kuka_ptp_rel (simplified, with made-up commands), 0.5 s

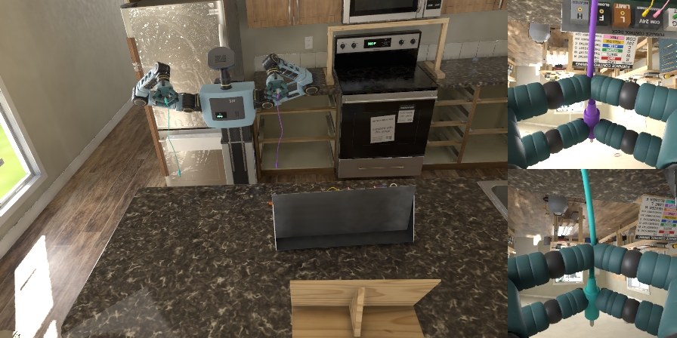R joints 138 70 -85 117 -84 81 128, 461 -234 485, 79 21 -58, -26 97 0, 0, tips 19 -4 108, 19 6 108, -19 9 107, -19 -10 107. L joints 146 70 -94 118 84 -93 -36, 461 305 482, 81 13 -57, -17 99 -1, 0, tips 19 4 107, 19 -6 108, -19 -9 108, -19 9 107. Torso joints 764. Base. Camera 2085 328 1146, -84 -9 -54, -5 100 -8

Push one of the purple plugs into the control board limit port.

R: GRIP(0.3)
SET_base({forward 0.0, left 10.2, turn_left -0.85})
